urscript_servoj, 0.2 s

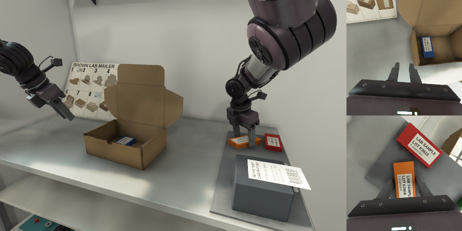R joints 30 33 -24 49 -46 -54 110, 558 -431 806, 13 -23 -97, -86 -51 0, 63. L joints 3 52 -33 117 -42 -43 69, 429 167 915, 44 -23 -87, -47 -89 0, 26. Torso joints 861. Base. Camera -115 -252 1123, 94 12 -33, 13 -99 0
servoj([0.5256, 0.5689, -0.4131, 0.8589, -0.7973, -0.9465, 1.9191]) # right
rq_move(108) # right
servoj([0.0465, 0.9090, -0.5781, 2.0420, -0.7262, -0.7499, 1.1980]) # left
rq_move(194) # left
set_torso([0.861])
set_base([0.000, 0.000, 0.0000])

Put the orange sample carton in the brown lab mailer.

rq_move(122) # right
set_base([0.000, 0.000, -0.0002])
